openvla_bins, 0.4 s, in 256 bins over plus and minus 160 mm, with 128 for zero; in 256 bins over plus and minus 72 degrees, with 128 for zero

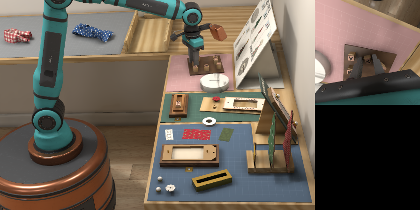R 161 -193 2226, 8 84 53, -44 -45 78, 29. Camera 1862, -8 -84 -53

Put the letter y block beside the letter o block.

128 129 128 128 128 128 0
